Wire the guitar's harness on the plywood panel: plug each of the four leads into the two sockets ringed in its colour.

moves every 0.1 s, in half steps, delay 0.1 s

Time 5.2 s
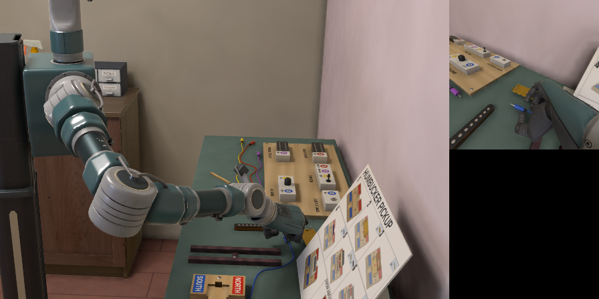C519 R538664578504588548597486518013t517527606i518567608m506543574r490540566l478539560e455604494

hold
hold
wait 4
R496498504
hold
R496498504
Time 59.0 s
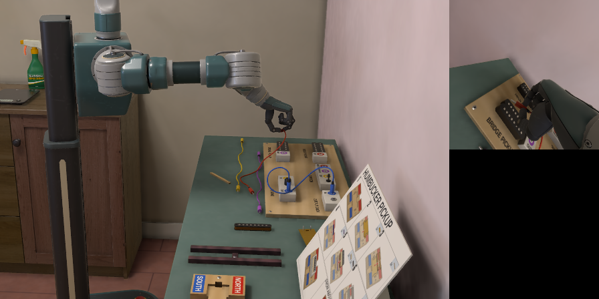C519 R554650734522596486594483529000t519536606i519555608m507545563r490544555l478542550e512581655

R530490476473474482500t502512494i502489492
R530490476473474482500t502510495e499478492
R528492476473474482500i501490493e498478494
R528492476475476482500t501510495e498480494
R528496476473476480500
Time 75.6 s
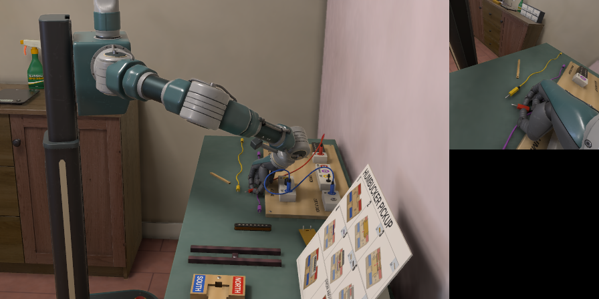C519 R524670654473596491470500595000t518536607i519555608m507544564r490541557l478541552e489589595

R503466514499506490500t503524483m500501499r500501499
R513458521497510482500
R524456526496514474500
R534456527496518468500
R538462527497520464500
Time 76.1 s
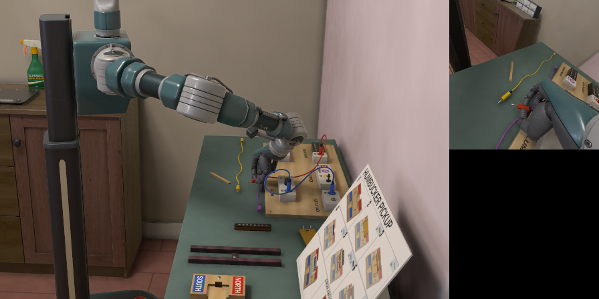C519 R527663657483598491476504597000t518536607i519555608m507545563r490542556l478542551e486584593

R540468527497520462500
R540474529497518462500
R542476529497518464500
R542480527497520464500e500478502
R542480525497520464500
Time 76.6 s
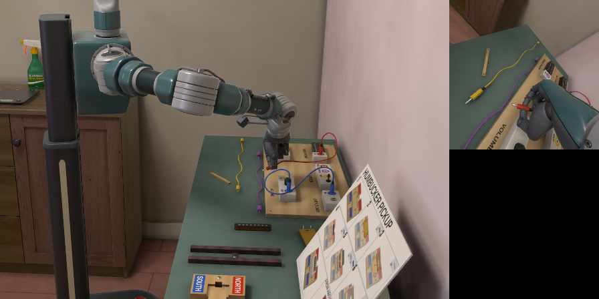C519 R539655664513599489496512599000t518536607i519555608m507545563r490542556l478542551e483580590

R542482525497520464500
R542482527497520464500
R544484527495520462500
R544486527495518462500
R544488527497518462500
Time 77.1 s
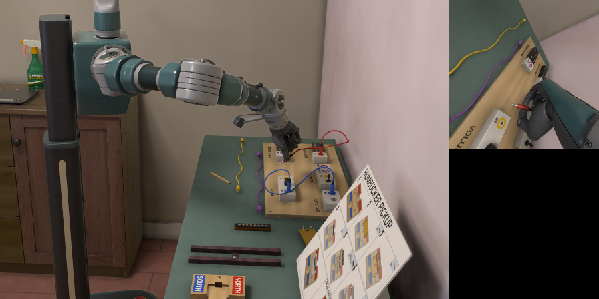C519 R552650670540590481517513598000t518536607i519555608m507545563r490542556l478542551e486575593

R544490525497520462500
R546490523497520462500
R546490525497520462500
R548492526497520462500
R546496525495520462500
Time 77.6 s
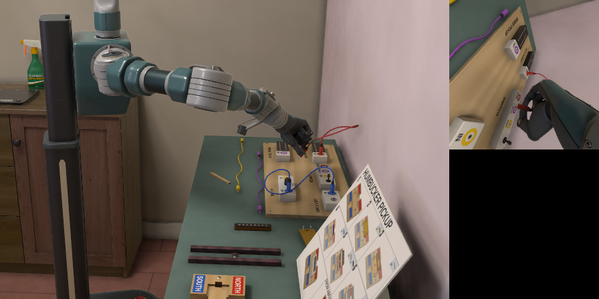C519 R565647676562572470537507593000t518536607i519555608m507545563r490542556l478542551e492581599

R548498524495518462500
R546500523497518462500
R543504519496516466500
R535508517496514472500e525532546
R527512512498512478500
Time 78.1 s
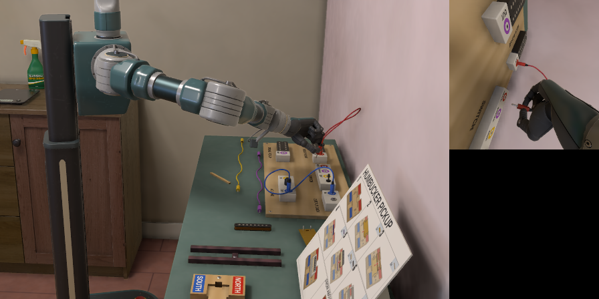C519 R578646681575549457552496585000t518536607i519555608m507545563r490542556l478542551e499592610

R519514509499508484500
R512514503499504490500
R506510500
hold
hold
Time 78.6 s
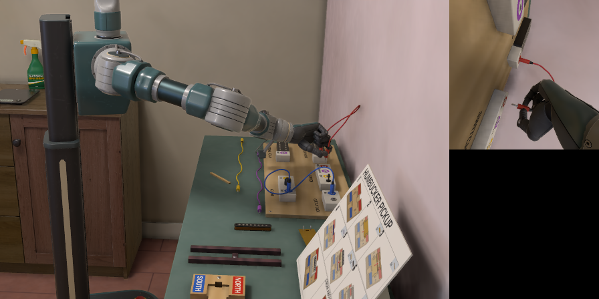C519 R583649682578539451556490582000t518536607i519555608m507545563r490542556l478542551e502598616

hold
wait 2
R496500502504500498500
R496504502508500497500
R496508502508502499500
R496510500506502498500
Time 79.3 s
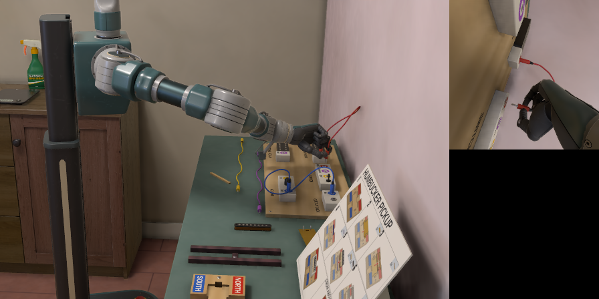C519 R583650682578540452556487582000t518536607i519555608m507545563r490542556l478542551e502599616

R496508502
R496506502
R498502502
hold
hold
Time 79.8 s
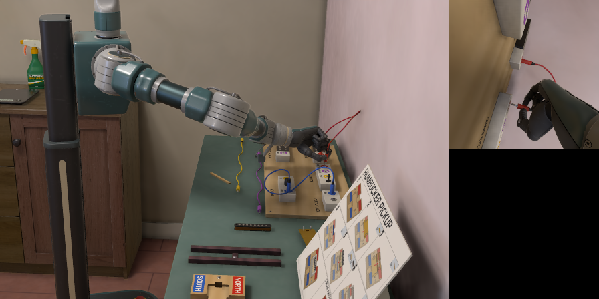C519 R583652682578541453557485581000t518536607i519555608m507545563r490542556l478542551e502600616

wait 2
R498502502
R498504502
R498506502
R498506502
hold
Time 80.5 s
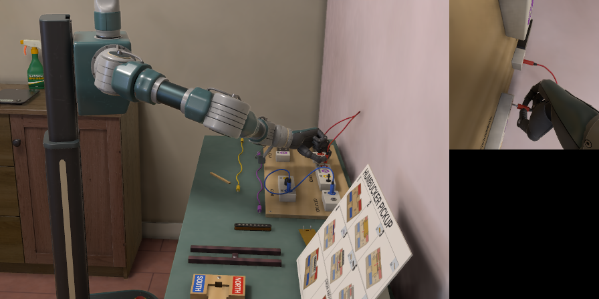C519 R583653682578541453557485581000t518536607i519555608m507545563r490542556l478542551e502601616

hold
hold
R496502502502500502500
R494504504502498504500
R494508504504498504500
R494510504504498504500
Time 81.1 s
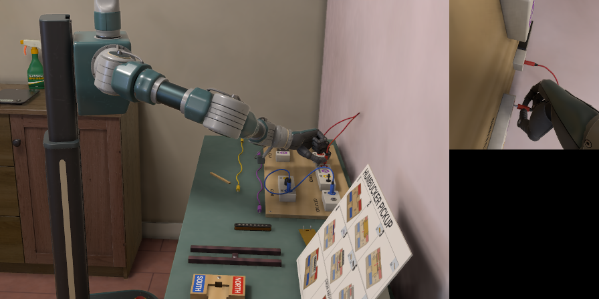C519 R582654683578543454556485581000t517536607i519555608m507545563r490542556l478542551e501601616

R494512502504500506500
R494512502503500508500
R494514500504500506500
R494516500504498504500
R494520500
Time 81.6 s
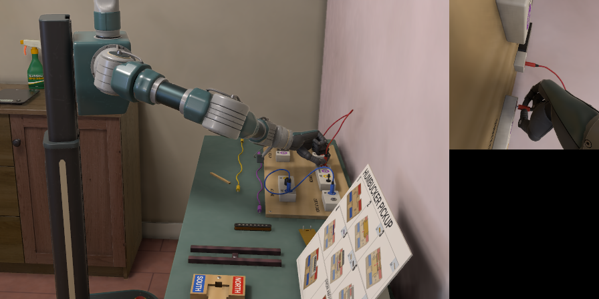C519 R582656683576547456557484581000t515536607i519555608m507545563r490542556l478542551e501601615

R496520500500500502500
R496520500
R498522500
hold
hold
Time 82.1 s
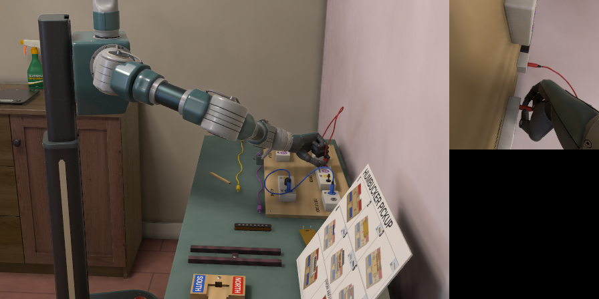C519 R582658683576548456556484581000t514537606i519555608m507545563r490542556l478542551e501603615

hold
R498506500e502492500
R498494500t509523484r500501499
R498492500t507523484i505477483
hold
hold
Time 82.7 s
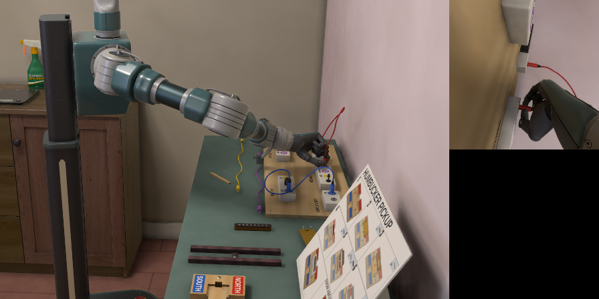C519 R582657683576549456556485581000t515536606i519555608m507545563r490543556l478542551e501601615

hold
R498498502i505478483
Rt505517489i503485489m500499502r500499502l500499501
Rt503504497i500500496m500500506r500498506l501498505
R496498502t503493501i499510499m500499510r500499506l501497506
Rt502490502i498512500m500499509r500498508l501499506
R494496504t502489502i498512501r500499505l500500504
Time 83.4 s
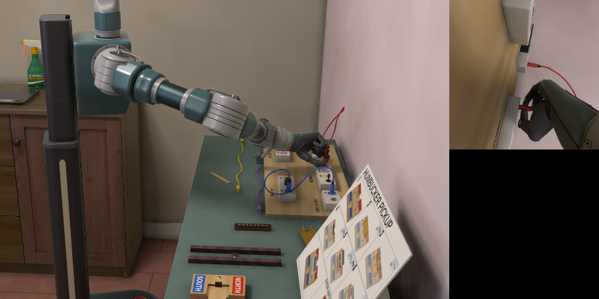C519 R581657683576548456557485581001t516535606i519558606m507544569r490541561l479539555e501601615

Rt500495500i499505501r500499503
Rt500500499i500500501r500500501l500500502
Ri500498500
hold
hold
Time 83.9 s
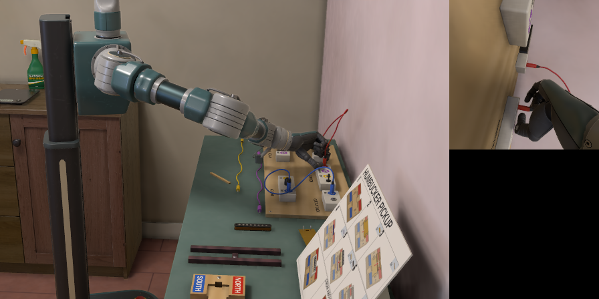C519 R581657683576548456556485581014t517527607i517567608m507543574r490540566l479539560e501601615

hold
hold
R494496504
R489494507
R483488511
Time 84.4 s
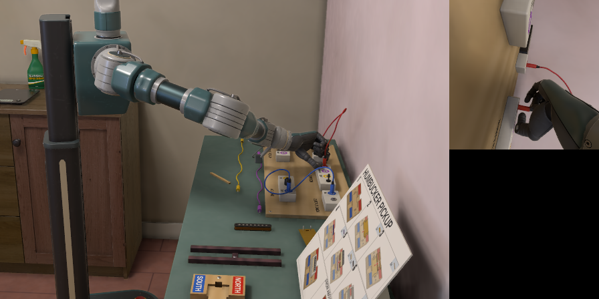C519 R580657683576549456556485581013t517527607i517567608m507543574r490540566l479539560e501601615

R475482514
R469466512496496506500
R465454509491490511500
R466454504489482519500
R464466497484478525500e490440471
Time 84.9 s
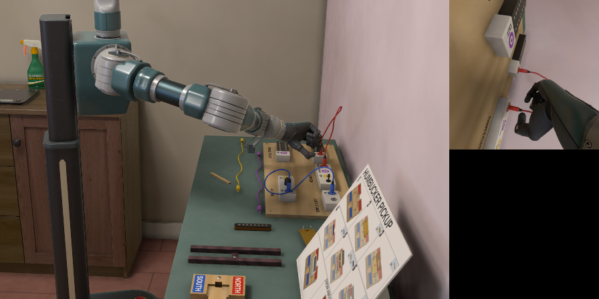C519 R574650686575551458553491584013t517527607i517567608m507543574r490540566l479539560e501597613

R466474494482476529500e488436471
R468478494482476529500e490442477
R469484492484476529500
R471488490484476529500
R471492490484476529500
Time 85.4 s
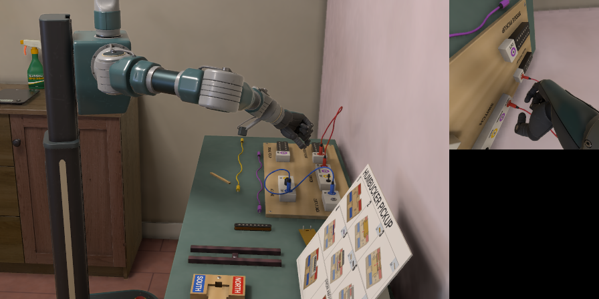C519 R566645684570563465534515593013t517527607i517567608m507543574r490540566l479539560e498583607

R473492488484476531500
R471494488484476531500e492448499
R471494490486476531500e494452504
R471498488484476531500
R473498488484476531500
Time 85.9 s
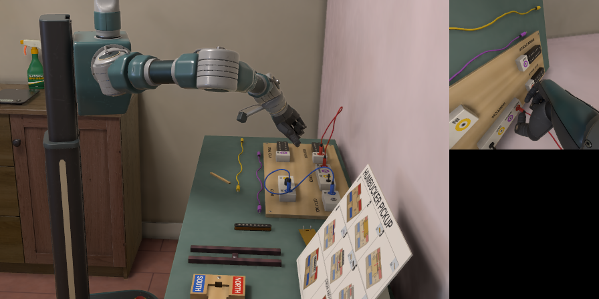C519 R559644681559575469507533594013t517527607i517567608m507543574r490540566l479539560e496570606

R471500488486476531500
R469498488486476529500
R469500486486474529500
R469502488486474531500
R471504488488474531500
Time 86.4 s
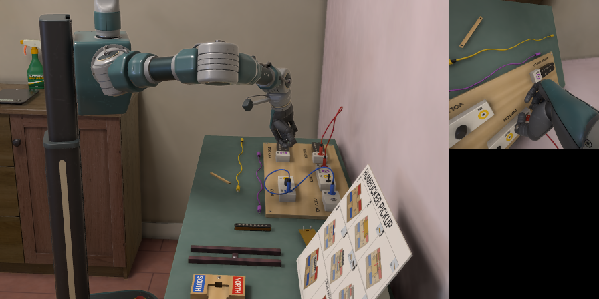C519 R551644677545584470477543587013t517527607i517567608m507543574r490540566l479539560e496567607

R471504486488474531500
R471504484488474529500
R469506484486474529500e513502519
R467506486488474529500
R467506484488474529500
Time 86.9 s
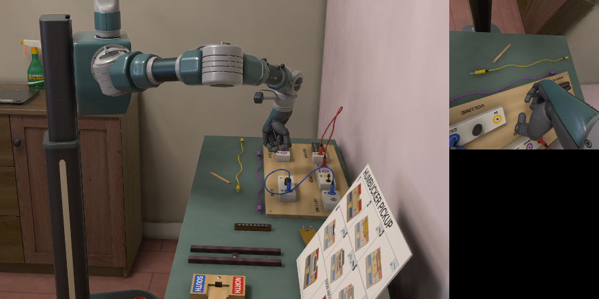C519 R544646673529590469447542574013t517527607i517567608m507543574r490540566l479539560e498568610

R467508482488474529500
R467510482488472527500
R467510484490472527500
R465512481490472527500
R465514481490472527500e513512521
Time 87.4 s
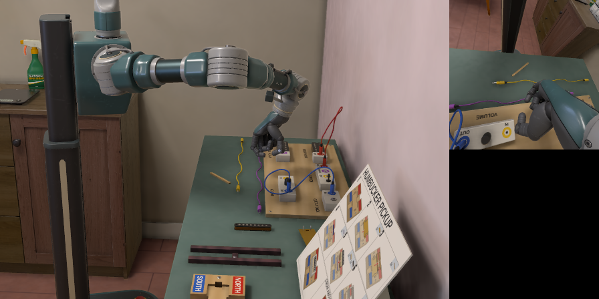C519 R535649668514593466422532554013t517527607i517567608m507543574r490540566l479539560e501571615

R463516481490470527500e512508523
R461518481490470525500
R461520479490470525500
R461524479490470525500
R461526479490470523500
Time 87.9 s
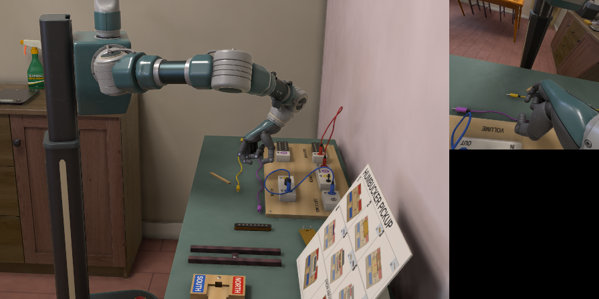C519 R526653662503592460405515529013t517527607i517567608m507543574r490540566l479539560e504574619

R463528483490472521500
R465530485493476518500
R471532490495482514500
R476530494495486508500e507516515
R486522499498492504500e505508512
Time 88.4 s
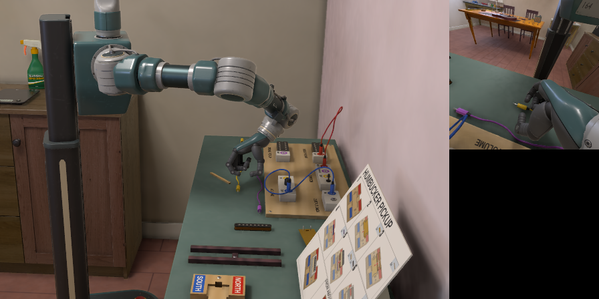C519 R518661658497589454400501508013t517527607i517567608m507543574r490540566l479539560e506580623

R492514501
hold
hold
hold
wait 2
R490508503498502500500
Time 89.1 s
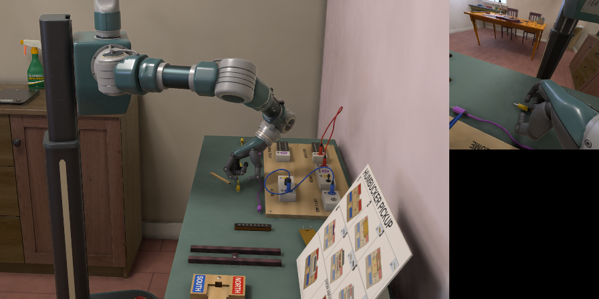C519 R516664658498589454400500505013t517527607i517567608m507543574r490540566l479539560e507581625

R482518505
R480528505500502500500
R488528503
R494524502
R498516502
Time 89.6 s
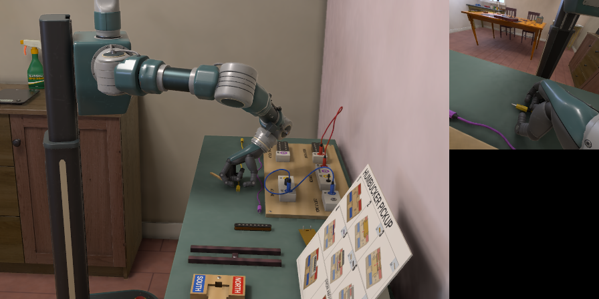C519 R513669658497588453400500507013t517527607i517567608m507543574r490540566l479539560e507584625

R498508502
hold
hold
Rt499502500i500497500
Rt500504500i501495500
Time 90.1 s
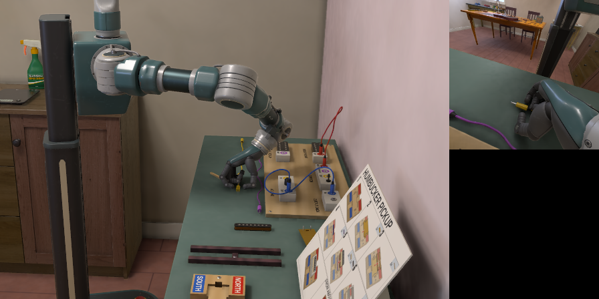C519 R514670659497589454400500507013t518527606i517567608m507543574r490540566l479539560e507585625

hold
Rt500503500i501495500
Rt499503500i500495500
Ri500495500
Rt499503500i500495500
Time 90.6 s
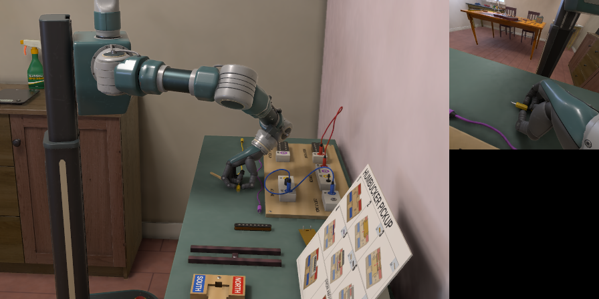C519 R514670659497589454400500507004t518532606i518559608m507543574r490540566l479539560e507585625

Rt500503500i501495500
Rt500503500i500499500
Rt501507496i502493495m500500499r500500499l500500499
Rt501515491i503485489m500500497r500500497l501500497
Rt503521485i505479483
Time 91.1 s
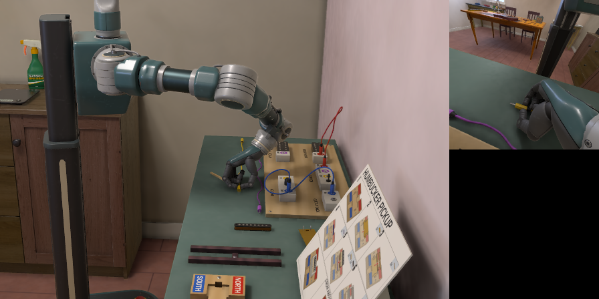C519 R514670659497589454400500507000t518535606i519556608m507543574r490540565l478539559e507585625

Ri504479484m500500497r500500497l501501497
Rt503522486i505478484m500500497r500500497l501500497
Rm500500497r500500497
Rm500500497r500500497l500500498
Rt502521486m500500497r500501497l500500498
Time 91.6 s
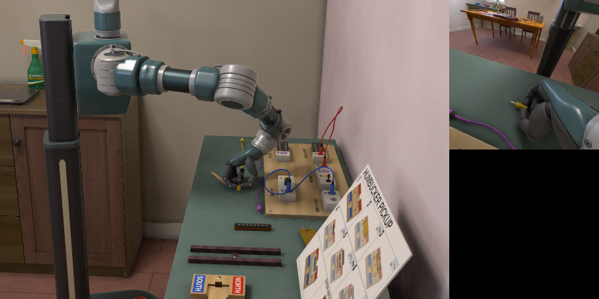C519 R514671659497589454400500507000t519536606i519555608m507543569r490540560l479539555e507585625

hold
Rm500500497r500501498l500501498
hold
hold
R498504500m500501498r499501499l500501499
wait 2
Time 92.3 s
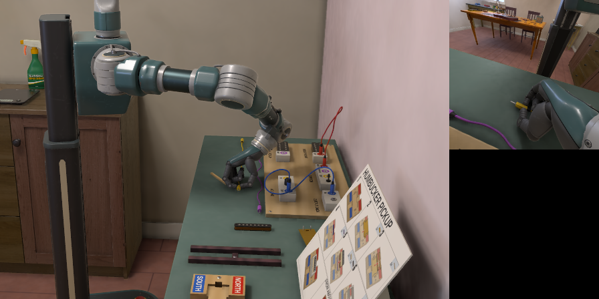C519 R514671659497589454400500507000t519536606i519555608m507544564r490541557l478541552e507585625

Rr500502499l500501499
hold
R498498500500502500500
R498488500500502498500
R502478500503506492500
R506472502505510486500t501518489i504481487m500501499
R510470501507516480500t501513492i504485490m500501498r500501499l500500499e486470469
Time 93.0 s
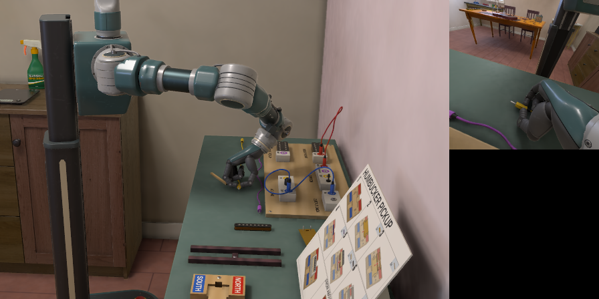C519 R514669659498589454400502509000t518536606i519555608m507544563r490543556l478542551e507584624

R514470501512522475500t500509495i502489493e481468461
R518472501514524471500
R518476499514524469500m500500501l501500501
R518476499512524469500
R518478501514526469500
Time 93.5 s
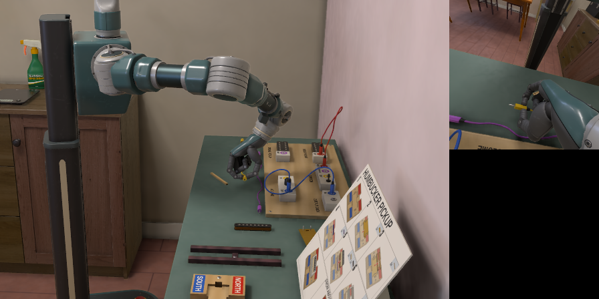C519 R519662659510592463406521527000t517535607i522555608m507545561r490544555l478542550e501577613

R518480501514526471500
R518482501514524471500t503511494r500499501
R518482501514524469500
R518484501514526469500e463490457
R518484499514526469500
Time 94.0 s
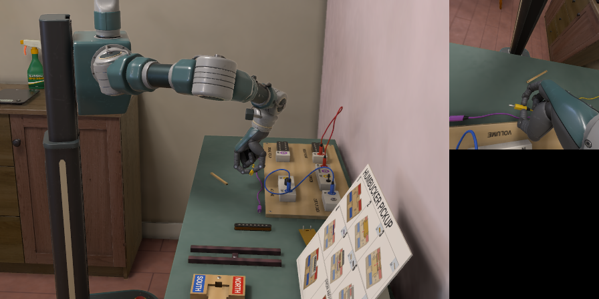C519 R524657659527591470423539550000t517535607i523554608m507545562r490543556l478542551e493574601

R518486499512524471500
R518486501512524471500
R518486501514524469500
R518486501514524469500
R518488501514524469500
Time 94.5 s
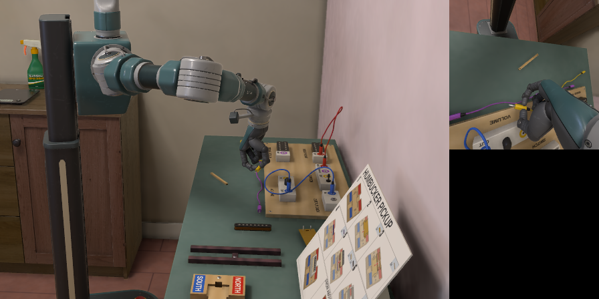C519 R530653659544585473448549570000t517535607i523554608m507545562r490543556l478542551e484574592

R518488501514526469500
R518488501514526469500t504511494
R518488501512524469500
R518490501512524469500
R518490501514526469500
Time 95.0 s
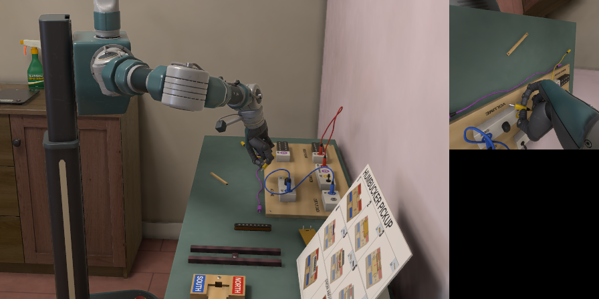C519 R536650659560575471479549584000t518535607i523554608m507545562r490543556l478542551e477577586

R516492501514526469500
R518490501514524469500
R518492501514524469500
R518492499512526469500
R518492501512526469500t504513493i499488492
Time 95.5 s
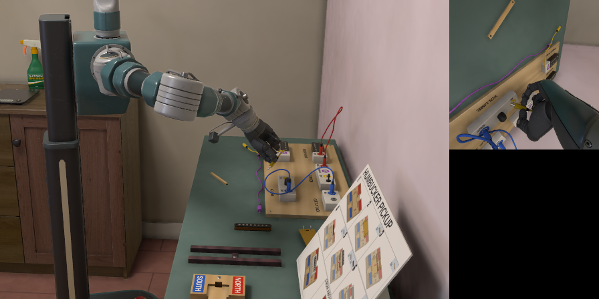C519 R542647658571561465510540591000t519535607i523554608m507545562r490543556l478542551e474581583

R520492501514524469500t504511494i499489493e510516507
R520494501514524469500
R518496501514524469500t502511494i502491495
R516498503512526469500
R516500501512524471500
